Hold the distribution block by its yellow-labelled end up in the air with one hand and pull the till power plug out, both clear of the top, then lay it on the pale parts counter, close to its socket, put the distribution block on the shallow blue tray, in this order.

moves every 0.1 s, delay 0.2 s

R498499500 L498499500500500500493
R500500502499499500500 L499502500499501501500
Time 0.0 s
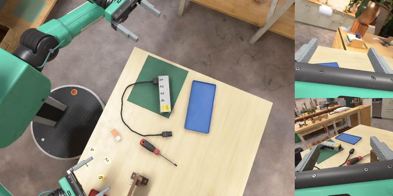C578 R454714226584508554554503416110e350778171 L497666339580508440442484420110e449741418

R504501507498498501500 L499507500498502503490
R510503513497495502500 L500514501496504507500
R515505520495493503500 L502522502495506511493
R519506526494491503500 L503527503493507513500
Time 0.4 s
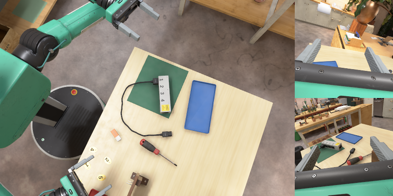C578 R456715229581511557557501418110e354776171 L497669339577510437440478423097e448745416

R522507530493489504500 L503529503492508513494
R523508532492488504500 L502530503492509514500
R524509533491489504500 L502530503493509515493
R524509532492489504500 L502529503493508515500
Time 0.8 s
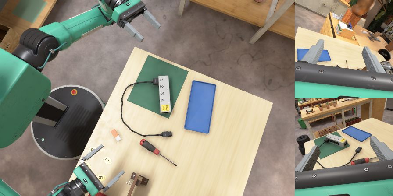C578 R466719241571522567570497428110e368771173 L499682341566517427438458434084e445758410

R523510532492489505500 L502530503492508514493
R499502499500500500500 L498492498502498497500
hold
L495488498
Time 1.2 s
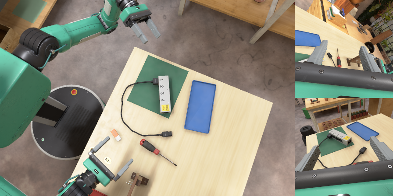C578 R470721246566527570573495432110e374768174 L501690342559520422440446441070e442764407

R499499499
R499498500500500500500
Re500496496
R499499500e497485483
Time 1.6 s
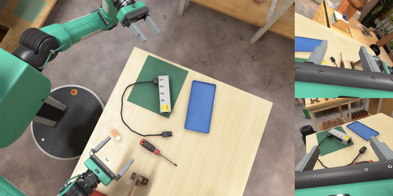C578 R470721247566527570574495432110e374768174 L500687341561520423439450438070e443762408

Re493473471
Re492467469
Re492465471
Re493464473
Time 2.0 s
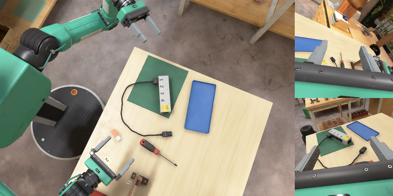C578 R471721247566527570573495432110e372758164 L500687341561520423439450438070e443762408

R498499500e495463476
Re496464480
Re497476488
hold
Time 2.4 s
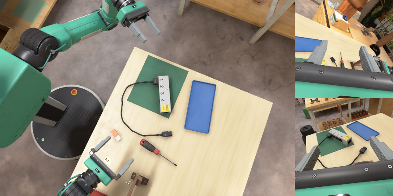C578 R471721247566527570573495432110e369742153 L500687341561520423439450438070e443762408

hold
hold
Le497498505
Le489492516
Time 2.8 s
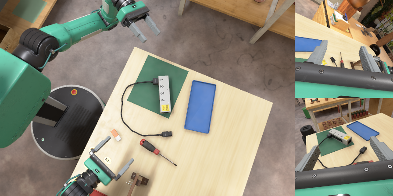C578 R470721246566527570573495432110e368740152 L500687341561520423439450438070e443762408

L498498500e483487523
L498498500e482485524
Le483485522
Le483485521
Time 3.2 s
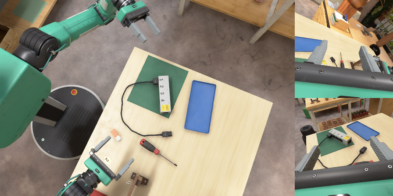C578 R470721247566527570573495432110e369740152 L500687341561520423439450438070e437757416

Le483484520
Le484484518
Le485484516
L498499499e486483515
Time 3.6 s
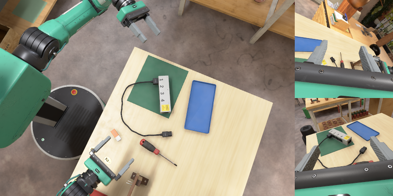C578 R470721247566527570573495432110e369740152 L500687341561520424439450438070e430750425

Le486483515
Le488483513
L498498499e491486510
Le495492505
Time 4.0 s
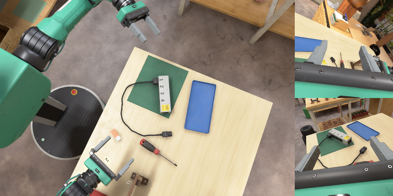C578 R470721247566527570573495432110e369740152 L500687341561520424439450438070e424743431

hold
hold
R499500501 L499500500500501500500
R502501505499498501500 L499504500499502502500
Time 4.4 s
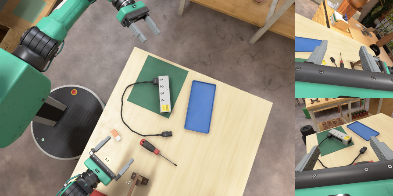C578 R470721247566527570573495432110e368740152 L500687341561520424440450438070e422741432

R506502512497496501500 L499509501497503504496
R512504522496494502500 L501516502495504508500
R517507531494492503500 L502523502494506511495
R522509536493491504500 L502527503493508513500e491510499
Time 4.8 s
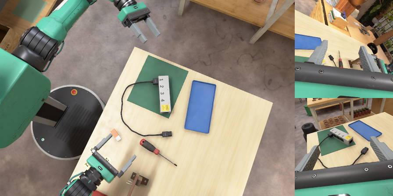C578 R474723252562531573577494437110e375739155 L500691342557521420441443443066e421744432

R523512537493490504500 L502528504493509514500
R524515537492489504500 L501528503493509514500
R524518534492489504500 L501528502492508514497
R524521532492489504500 L502529503492508514500
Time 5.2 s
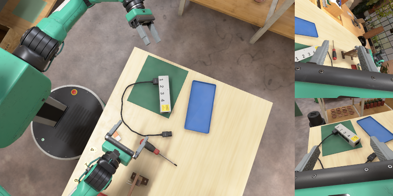C578 R485728268547542577587494450110e393736167 L502704343541522412448426457063e417750430

R524524530492489504500 L502528504492508514500e497508496
R524527528492489504500 L502527504493508514500e499505497
R524530526492489504500 L502527504493508514500e503513491
R524532522492489504500 L502527504492509514500e507524482
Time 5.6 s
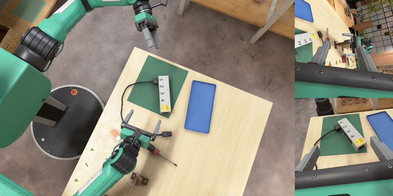C578 R496739282530554578594495467110e408733184 L503717345526518405462412473060e415754428

R524533520492490504500 L502528504492509514497e510529476
R522532518493491504500 L502528504493508514500e510530474
R519528516493492503500 L502526504493508514500e509524477
R513521512495494502500 L501524503493508513500e509519480
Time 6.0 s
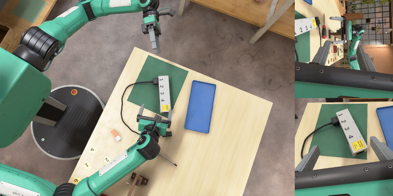C578 R507754291513564576599499484110e419731204 L505730347510510401480403488057e418766419

R508513508497496501500 L501523503494507512500e508517481
R503506502498498500500 L501517502496505509500e506511487
R500500500 L500511501497504506500
hold
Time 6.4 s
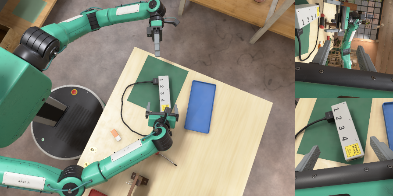C578 R512761295506568573600501491110e423729217 L506740348499501400497400499057e421774411

L499500500500500501500
hold
L498499500500500500500
hold
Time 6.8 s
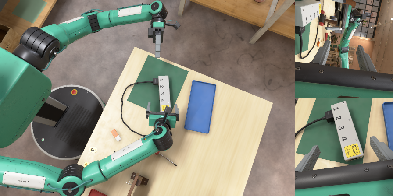C578 R512761295506568573600500491110e423728217 L506741349497500400500400500057e421774411

hold
R498498499 L498498499
R497498499
L498498499
L498498500
hold
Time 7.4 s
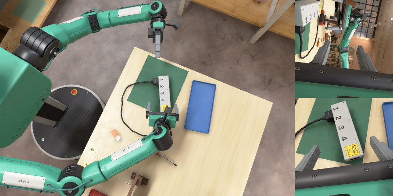C578 R512761295507568573600500491110e423729216 L506741348497500400500400500057e421774411

hold
R498506503
R498516506
R498527510
R498534512
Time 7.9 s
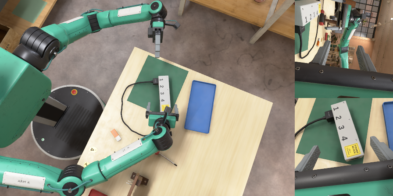C578 R511763296507568573600500491110e423730218 L506741349497500400500400500057e421774411

R499530511
R499520507
R498509503
hold
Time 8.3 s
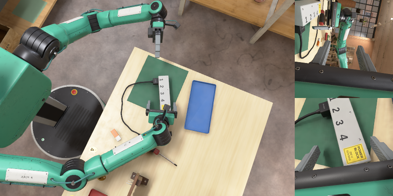C578 R512776300506568573600500491110e422735224 L506741349497500400500400500057e421774411

hold
R499498500500501500460
R499498500500501500460
R498499500500500500460
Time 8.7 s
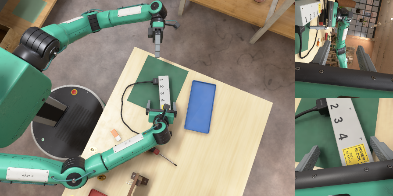C578 R511778301507568573600500491108e422736224 L506741349497500400500400500057e421774411

R498499500500499500460
R498498500500500500460
R498498500500500500490
R498499500500500499490
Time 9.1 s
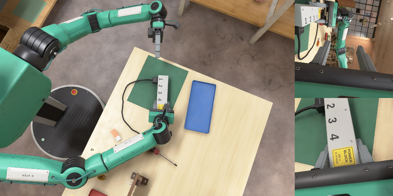C578 R512778301506569573600501491049e422736224 L506741349497500400500400500057e421774411

R498498500500500499490
hold
hold
hold
